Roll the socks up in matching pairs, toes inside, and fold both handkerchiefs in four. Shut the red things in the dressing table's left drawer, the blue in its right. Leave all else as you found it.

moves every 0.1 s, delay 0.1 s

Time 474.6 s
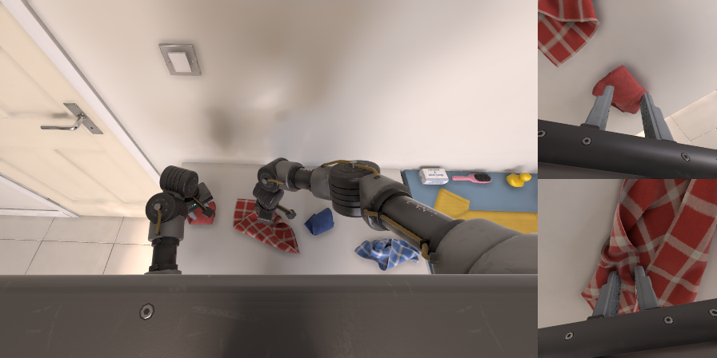C560 R505716331500600500474500404018e550611309 L447689326500600500419500441037e447644250 E500560

R500501500500500500496
hold
R500500500500500500493
R500501500500500500493
hold
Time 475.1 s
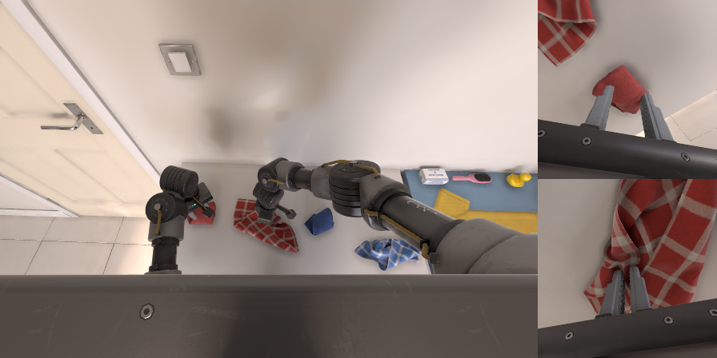C560 R505715331499600500474500404009e550611309 L447689326500600500419500441037e447644250 E500560

hold
hold
R501500500
hold
R500501500
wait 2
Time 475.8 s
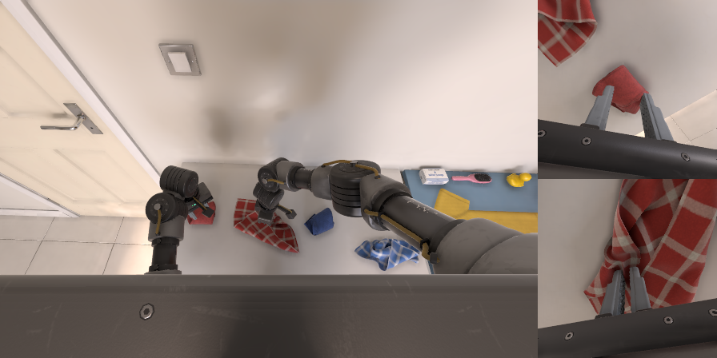C560 R505715331500600500474500404009e550611309 L447689326500600500419500441037e447644250 E500560

hold
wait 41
R501499500
R501496500
R502493501
R502491502500501500500
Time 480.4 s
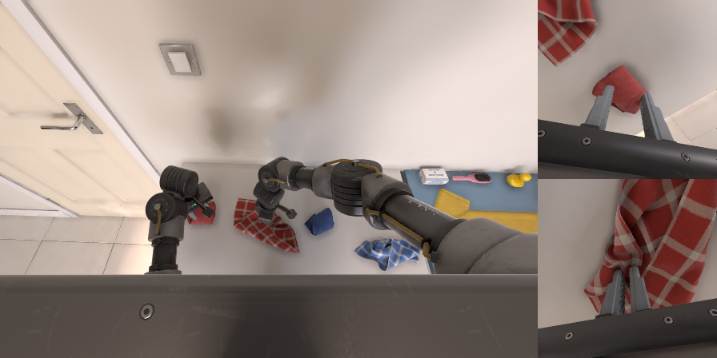C560 R505714331500600500474500403008e552610310 L447689326500600500419500441037e448644250 E500560

R503491502
R503491501500501499500
R502490501500502499500
R502490502
R502493502
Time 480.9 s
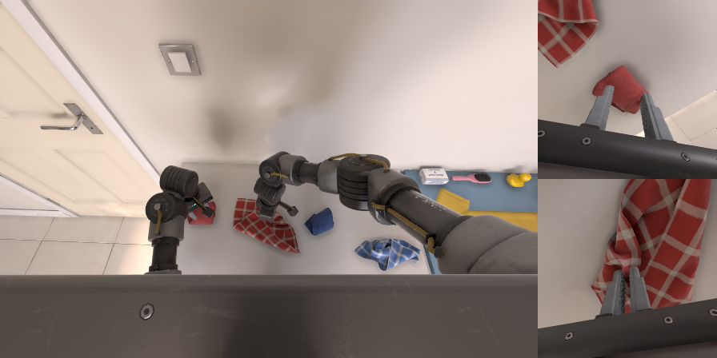C560 R507708332500600500471500404008e555608312 L447689326500600500419500441037e448644250 E500560

R501495501
hold
hold
R500500499
hold
hold
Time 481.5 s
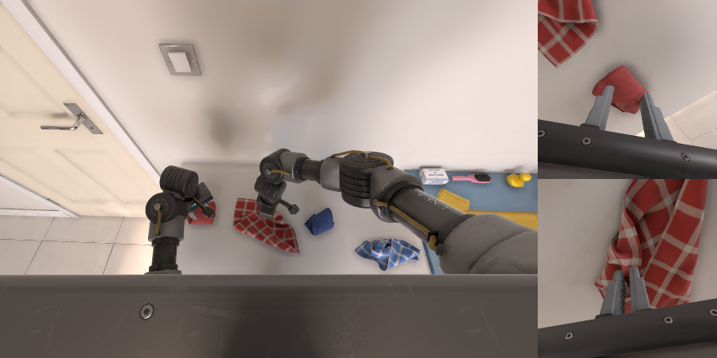C560 R507707332501600500471500404008e556608312 L447689326500600500419500441037e448644250 E500560

R501499500500499501500 L503500502500497500500
R502498500500498502500 L505500504500494500503
R502497500501496502500 L509501506500491500500
R503497500501495502500 L511502508500488500500
R503497500500494502500 L513503509500487500500
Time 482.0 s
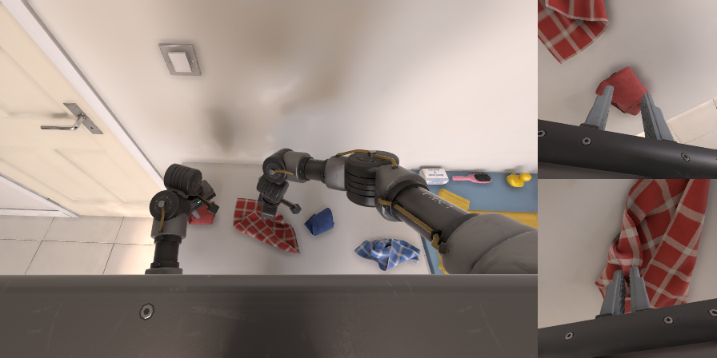C560 R507706332498600501476500403008e560608313 L451689328500600500427500432040e447643252 E500560

R503496500500494503500 L513503510500486500500
R503496500501494503500 L513504510500486500500
R503496500501494503500 L513504510500487500500
R503496500501494503500 L514505510500487500500
R503497501500494503500 L515505510500487500503
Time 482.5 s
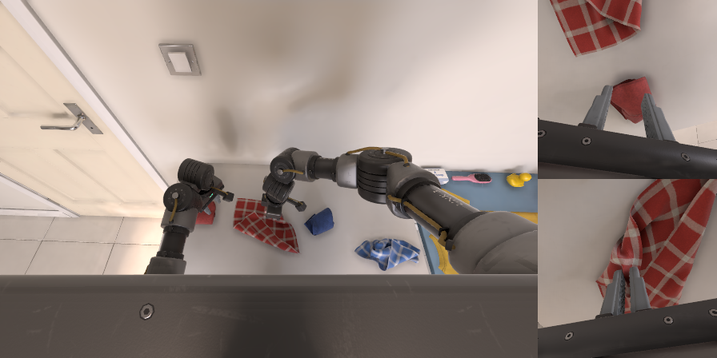C560 R509704332493600502487501401008e566607314 L458691334500600500446499416040e446642258 E500560

R503497501500494502500 L515506511501487500500
R503496500501494502500 L515506512501487500500
R503496499501494503500 L514507512500487500500
R503496500501493503500 L515508512500486499500
R503497500500494503500 L517511512500487499500
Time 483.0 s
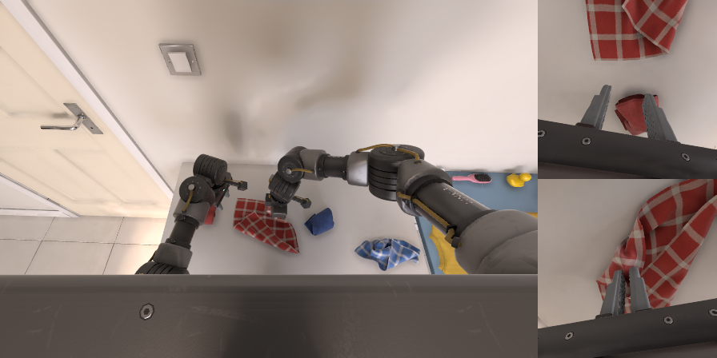C560 R511702332488599502499502400008e572605315 L466695340500600500469500405043e447641265 E500560

R503496500500494503500 L517512513500487500500
R504496500501494502500 L517513514500487500500
R503496500501494502500 L517514514501487500500
R502497500500495502500 L514512511501490500500
R501498500500497502500 L510508508500493500500
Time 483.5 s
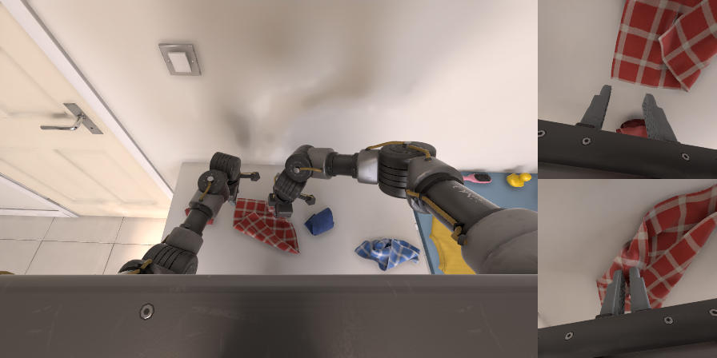C560 R512700332483599501510503401008e576604316 L475703347500600500492500400043e450638273 E500560

R500499499500498501500 L505504504
R500500499
R500500500
hold
L500500500
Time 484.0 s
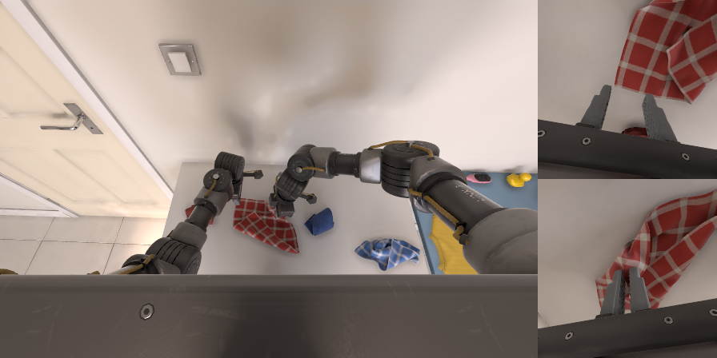C560 R512700332482598501511503401008e577604316 L476703348500600500494500400043e452637275 E500560

L500500500500500500497
L501504500
L501510500500501500496
L501514500
L501515500501501500500
L501515499501501500500
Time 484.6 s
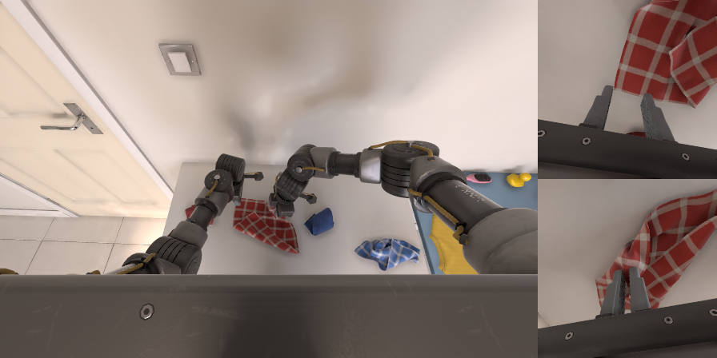C560 R512700332482598501511503401008e577604316 L476708348500600500493500400039e452636276 E500560

L501514499
L501510500500501500500
L501504500500501500497
hold
L500500499500500500497
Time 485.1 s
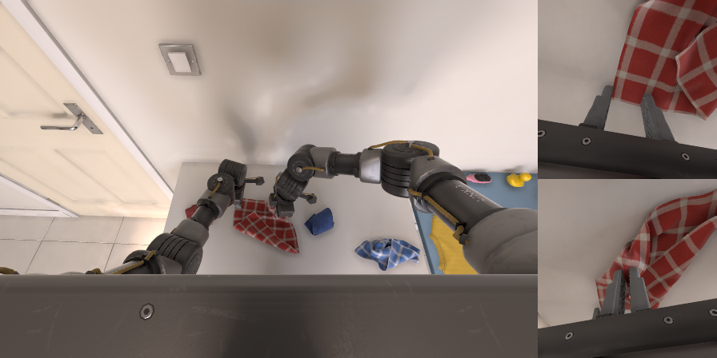C560 R512700332482598501511503401008e577604316 L477713348500600500491500400036e452636277 E500560

hold
hold
hold
L500501500
L500502500
L500503500
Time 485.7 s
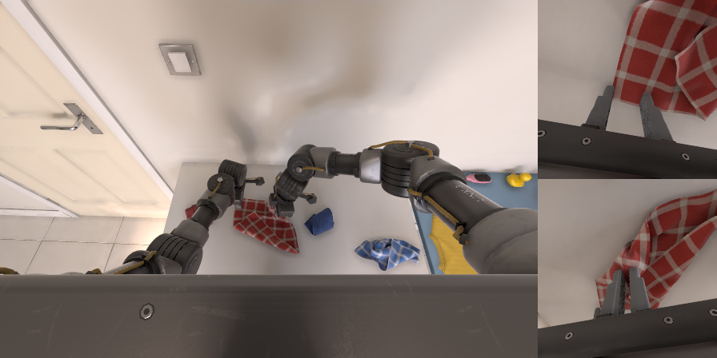C560 R512700332482598501511503401008e577604316 L477713347500600500492500400036e452636277 E500560

L500503500
L500503500
L500504501
L500504500
L500503500
